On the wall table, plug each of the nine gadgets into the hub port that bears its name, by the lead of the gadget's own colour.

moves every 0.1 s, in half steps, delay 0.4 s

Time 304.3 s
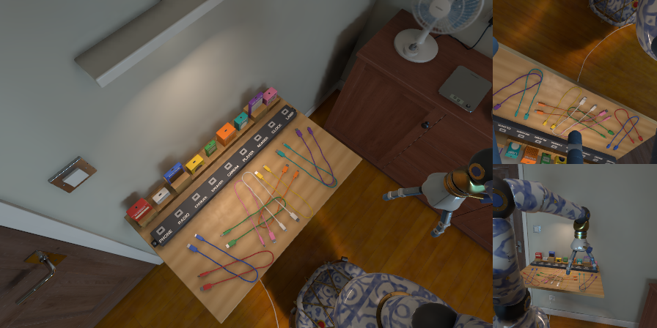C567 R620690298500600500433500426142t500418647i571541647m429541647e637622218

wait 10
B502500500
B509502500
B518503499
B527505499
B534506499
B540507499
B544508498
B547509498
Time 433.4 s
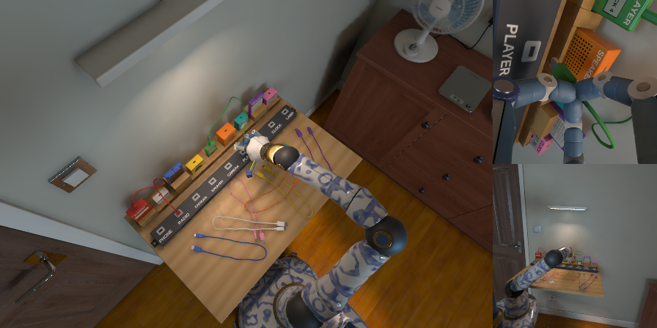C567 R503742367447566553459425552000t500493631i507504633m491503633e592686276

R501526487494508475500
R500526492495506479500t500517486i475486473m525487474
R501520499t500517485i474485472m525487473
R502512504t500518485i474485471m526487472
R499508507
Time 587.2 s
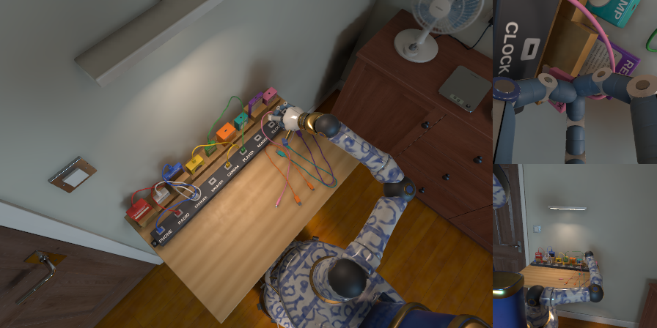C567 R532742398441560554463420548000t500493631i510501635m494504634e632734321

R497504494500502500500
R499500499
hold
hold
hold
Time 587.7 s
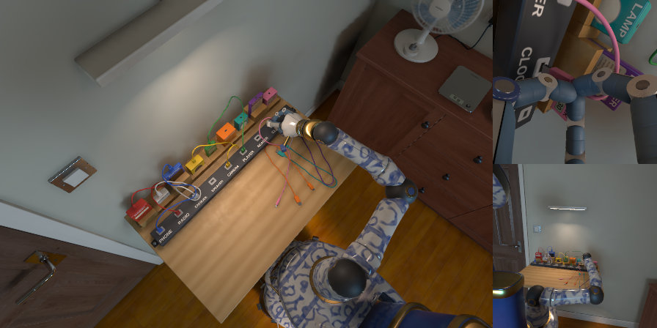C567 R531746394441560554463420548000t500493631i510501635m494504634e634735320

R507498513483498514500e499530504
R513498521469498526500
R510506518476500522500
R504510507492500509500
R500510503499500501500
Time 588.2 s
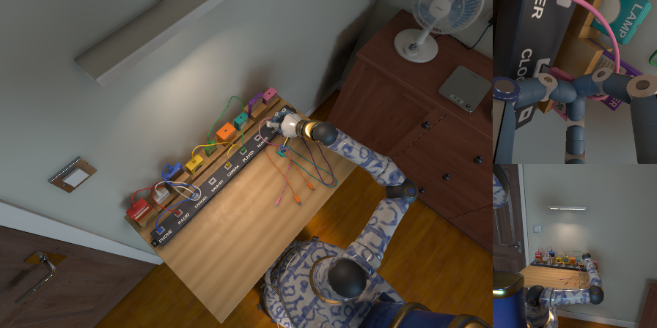C567 R531746394439560552466421551000t500493631i510501635m494504634e633736320

R499508507
R497506509
R499504507
R500504503
R499506499
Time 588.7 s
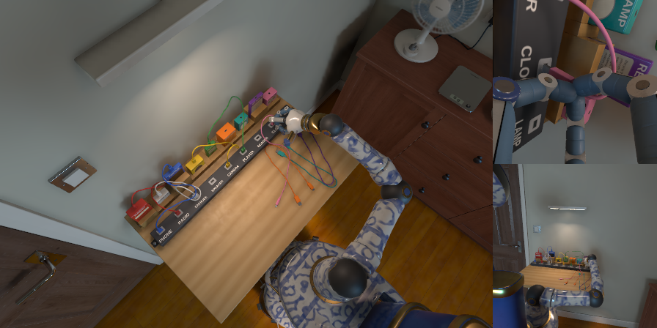C567 R532748397433559545473424560000t500493631i510501635m494504634e633741321

R500508497
R501512499
hold
hold
hold
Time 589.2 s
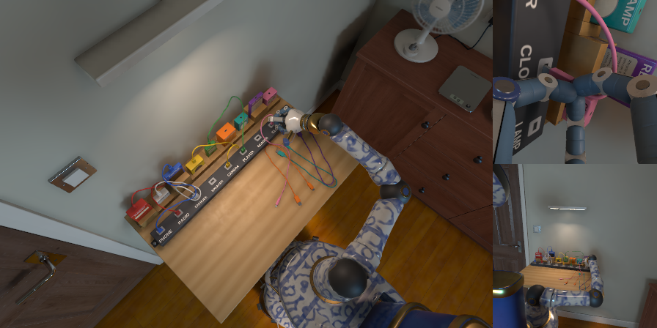C567 R532749398433559545474424559000t500493631i510501635m494504633e632742321

R499500501
R497492500
R497490500
R496494502
R497504503
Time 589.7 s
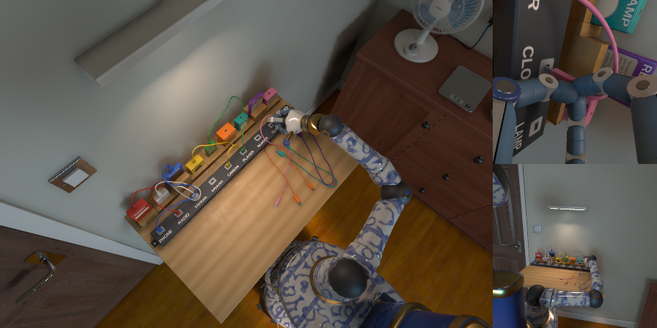C567 R532749397433559545474424559000t500494631i510501635m494505633e633742321

R499512501
R500514500
R500518500
R500518500t500517485i470488468
hold
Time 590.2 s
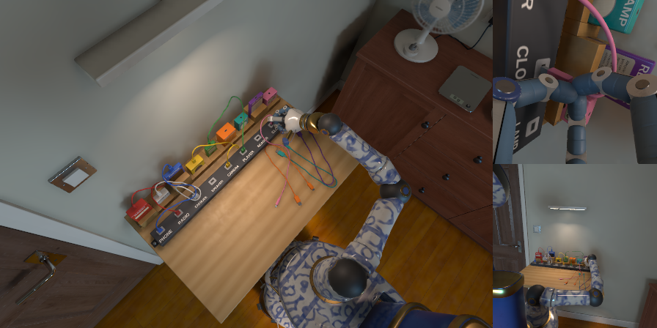C567 R532748398433559545474424559000t500494631i510501635m496505633e632741321

hold
R499522501m526481470
R499526501
R499528501
hold
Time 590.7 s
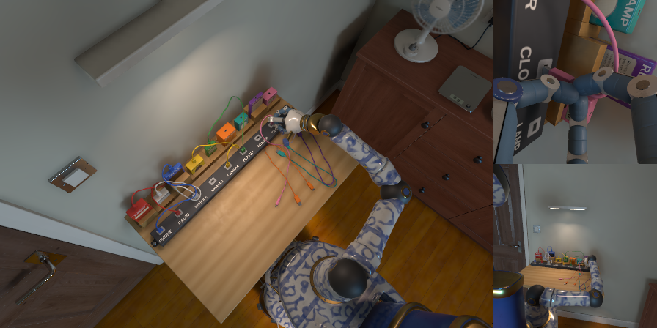C567 R532749398433558546474423559000t500495631i510502635m496506633e633742321

hold
R499508501i469485467
R497494500
R496492502t500516485
hold
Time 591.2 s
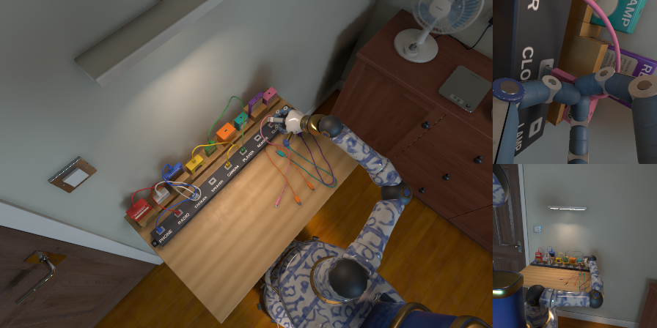C567 R532749398432557546475423558000t500497630i511503635m496508633e633742321

R500504500
R500512500
R500518500m524481471
R499522501
R499522501
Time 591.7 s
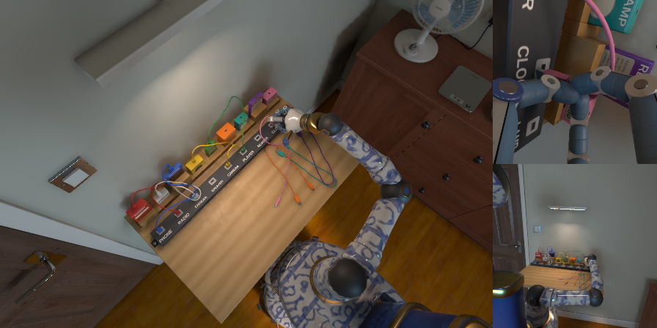C567 R532748398433559545474424559000t500496631i510499635m498506632e632740321

hold
hold
hold
hold
hold
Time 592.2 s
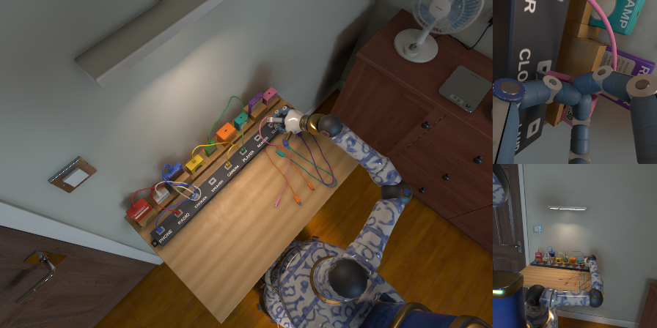C567 R532749397432558546474423559000t500498630i511501635m499508632e633741321

hold
hold
Rm523478472
hold
Ri468488467
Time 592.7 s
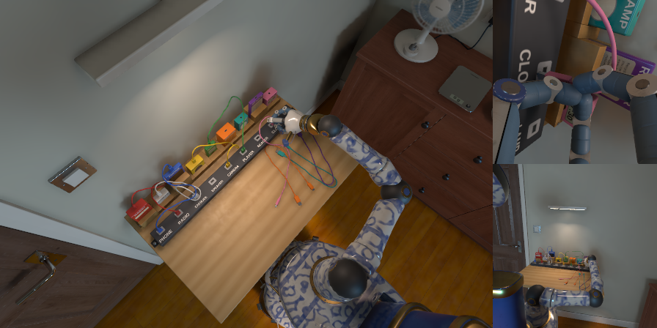C567 R531749397432558546474423559000t500498630i511500635m500509632e633741321

Rt500514487i469489469m521479474
Rt500512489i471490473m518480478
R501506501t500510492i473492477m516482482e500508500
R501500501t500508494i476493481m513483486e500506500
R500490503t500507494i478495483m511484487e497500506
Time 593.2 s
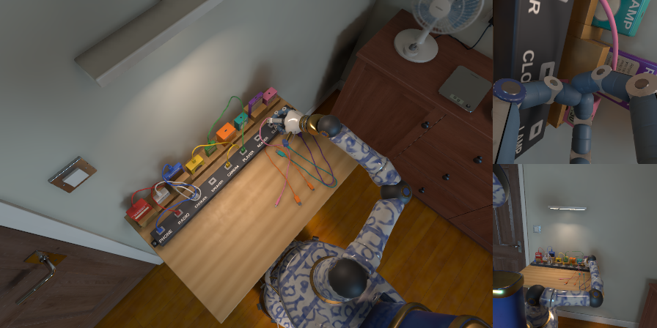C567 R532750397433559545474424559000t500498630i511499635m501509631e633741321

R500486500t500508494i477494482m511484486
R500488500t500509493i476494481m512484485
R500486500t500506496i480497486m506488491
R500482500
R499478499t500507495i480496485m506487490
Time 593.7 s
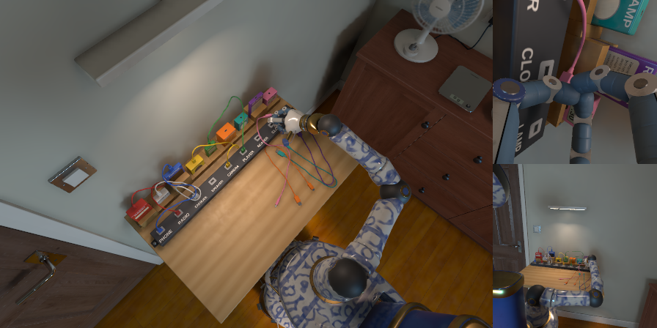C567 R532749398433559545473424560000t500497630i511498635m503507631e632741321

R499476499t500505497i483498488m504489493
R500476500t500501499i487500492m500492496
R500476500t500498501i491503495m496494499
R500480500m497495499
R500488500
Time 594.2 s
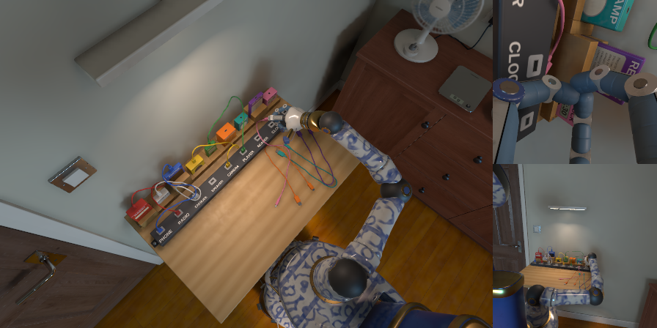C567 R532744398433559545474424559000t500497630i511498635m503507631e632739321

R500496500
Rt500499501
hold
R503498494499500499500t500498501i493500496m500499499
R512488476493498493500t500492502i499504497m494502500
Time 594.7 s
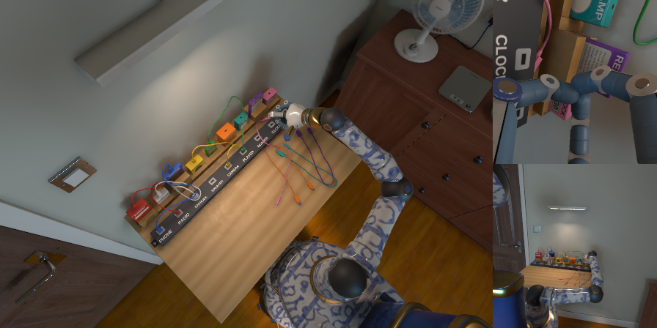C567 R532740398433559545474424559000t500495630i511499635m499507632e631736322

R526480453484496482500t500481502i510510498m484508501
R539486427470496465500t500476502i516513498m479511501e498434490
R549500408455494451500t500482501i514513500m481507501
R552510403446492440500t500491500
R549518406441490435500t500498500
R546524406439490431500m498499500
